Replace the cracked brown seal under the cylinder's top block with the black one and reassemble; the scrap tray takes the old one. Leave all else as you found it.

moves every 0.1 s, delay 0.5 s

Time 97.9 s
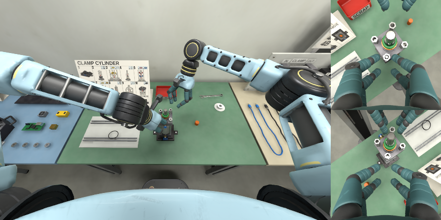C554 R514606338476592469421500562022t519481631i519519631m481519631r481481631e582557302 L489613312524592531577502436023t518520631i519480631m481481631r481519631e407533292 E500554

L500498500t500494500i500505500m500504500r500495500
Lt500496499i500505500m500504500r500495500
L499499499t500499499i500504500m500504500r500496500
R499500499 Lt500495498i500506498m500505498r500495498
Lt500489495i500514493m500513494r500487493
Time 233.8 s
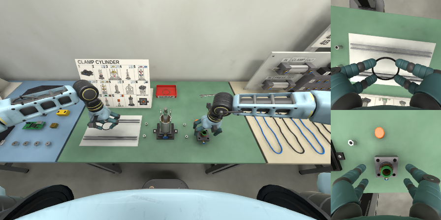C554 R550641316500600500600500499083t519450631i519550631m481550631r481450631e611553282 L426632317502599484401500487032t519524609i519476609m481475610r481525610e379560268 E500554

L559473502503482502500
L569487503504482502500
L575495503504482502500e539486548
L577498503504482502500e548484549
L577499502503484502500
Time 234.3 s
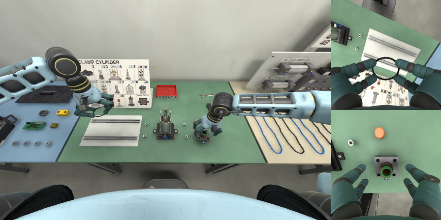C554 R550641316500600500600500499083t519450631i519550631m481550631r481450631e611553282 L432602318504600492408500461032t519524609i519476609m481475610r481525610e378552266 E500554

L576500502503488501500
L576500502502493500500
L575502503
L569510503e560499525
L558519502
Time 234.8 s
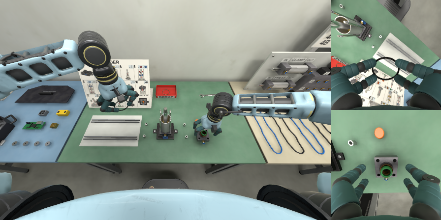C554 R550641316500600500600500499083t519450631i519550631m481550631r481450631e611553282 L459596320501600497421499439032t519524609i519476609m481475610r481525610e392546284 E500554

L538525500
L519526499
L506526499
L500526499
L499526499
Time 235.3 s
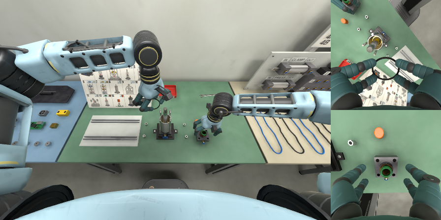C554 R550641316500600500600500499083t519450631i519550631m481550631r481450631e610553282 L489596322499600499428498430032t519524609i519476609m481475610r481525610e417543300 E500554

L499524499
L499517499
L499509499i500506497m500504499
hold
hold
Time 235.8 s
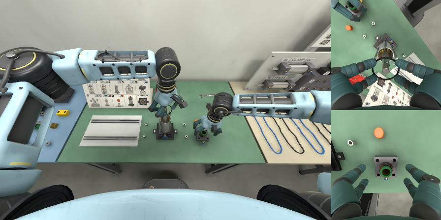C554 R550641316500600500600500499083t519450631i519550631m481550631r481450631e610553282 L499606322499600499428499431032t519524609i519476609m481475610r481525610e425547303 E500554

hold
hold
hold
hold
hold
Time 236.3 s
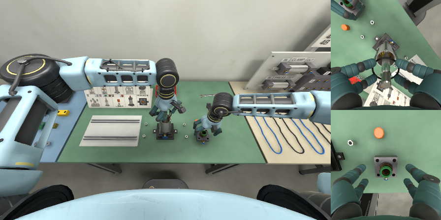C554 R550641316500600500600500499083t519450631i519550631m481550631r481450631e610553282 L499614322500600500428499431032t519524609i519476609m481475610r481525610e425550304 E500554

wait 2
L498500499
hold
L498502499
L498504499
L499506499
L499507499
L499507499
L499507499
L499507499
L499509499
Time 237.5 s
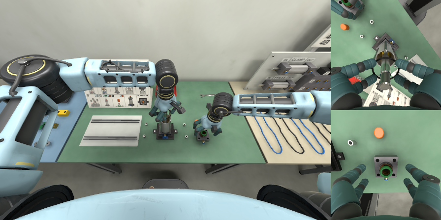C554 R550641316500600500600500499083t519450631i519550631m481550631r481450631e610553282 L499615322500600500428499431032t519524609i519476609m481475610r481525610e425551304 E500554

L499510499
L499510499
L499510499
L499509499
L499507499
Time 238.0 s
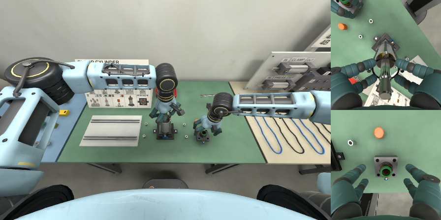C554 R550641316500600500600500499083t519450631i519550631m481550631r481450631e610553282 L499618322500600500428500431032t519524609i519476609m481475610r481525610e425552304 E500554

hold
hold
hold
hold
hold
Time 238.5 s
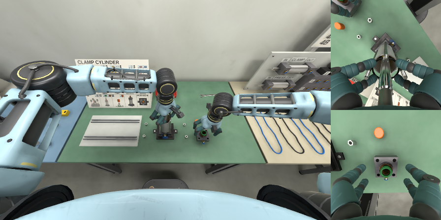C554 R550641316500600500600500499083t519450631i519550631m481550631r481450631e610553282 L499622322500600499428499431032t519524609i519476609m481475610r481525610e426554304 E500554

hold
Lt500499500i500503499m500502500r500498499
Lt500501500i500501500m500501500r500501500
Lt500502501i500499501m500499501r500501501
Lt500503502i500497502m500497502r500502502
Lt500509508i500489508m500487510r500511509
Lt500510508m500491507r500509507
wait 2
L499495499
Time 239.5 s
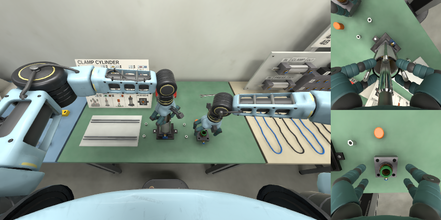C554 R550641316500600500600500499083t519450631i519550631m481550631r481450631e610553282 L499623322500600500428500431033t519525610i519476610m481474611r481526610e426555304 E500554

L500486499e501491500
L500478499
L500473499
L499472498
L499472498
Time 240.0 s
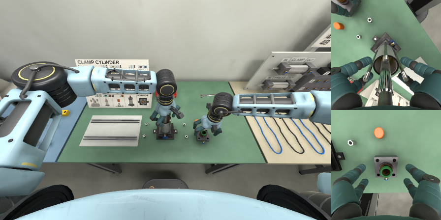C554 R550641316500600500600500499083t519450631i519550631m481550631r481450631e610553282 L499623322500600500428499431054t519535618i519465617m481465618r481535618e426555304 E500554

L499476499
L499485499
hold
hold
hold
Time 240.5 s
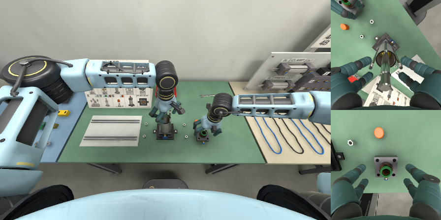C554 R550642316500600500600500499083t519450631i519550631m481550631r481450631e610553282 L499614322500600500428500431054t519535618i519465617m481465618r481535618e425551304 E500554

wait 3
L499485499
L497471500
L487461504500504499500
L474462508499508499500e480485492
L457474515499512499500e467492488
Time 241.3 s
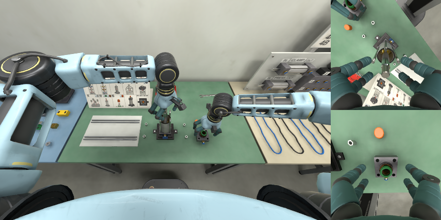C554 R550642316500600500600500499083t519450631i519550631m481550631r481450631e610553282 L499609322500600500428500431054t519535618i519465617m481465618r481535618e425549303 E500554

L444488519498513499500e459501485
L437497522498513499500e457506483
L434502523497513499500e458508481
L433504524498514499500e463508481
L436509523498514499500
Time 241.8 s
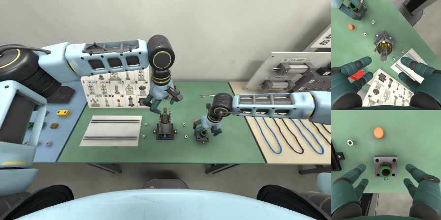C554 R550642316500600500600500499083t519450631i519550631m481550631r481450631e610553282 L494597324501600499424500435054t519535618i519465617m481465618r481535618e421544302 E500554

L449525518498514500500
L465544511498513500500
L482559505498513500500
L492563502498513500500e500525502
L498547500e503516503
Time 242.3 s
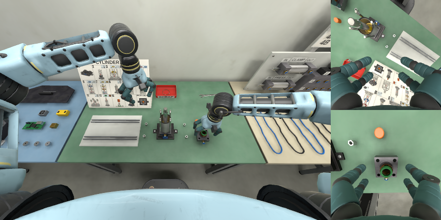C554 R550641316500600500600500499083t519450631i519550631m481550631r481450631e611553282 L469596334503600496413501450054t519535618i519465617m481465618r481535618e405545295 E500554

hold
L500509498
hold
hold
hold
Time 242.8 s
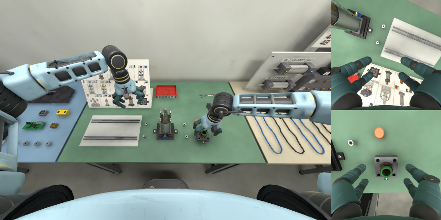C554 R550641316500600500600500499083t519450631i519550631m481550631r481450631e611553282 L457615338503600492405500468054t519535618i519465617m481465618r481535618e398554291 E500554

Lt500501501i500498502m500498501r500502502
Lt500508507i500491508m500491507r500509508
Lt500519512i500480512m500480512r500520512
Lt500523511i500476511m500476511r500524511
Lt500518506i500479506m500479506r500521506
Lt500512501i500486502m500486502r500513502
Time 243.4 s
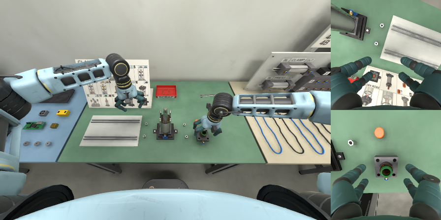C554 R550641316500600500600500499083t519450631i519550631m481550631r481450631e611553282 L457620338502600492405500470054t519536618i519465617m481465618r481535618e399556292 E500554

Lt500506500
hold
hold
R500509499
R500519499
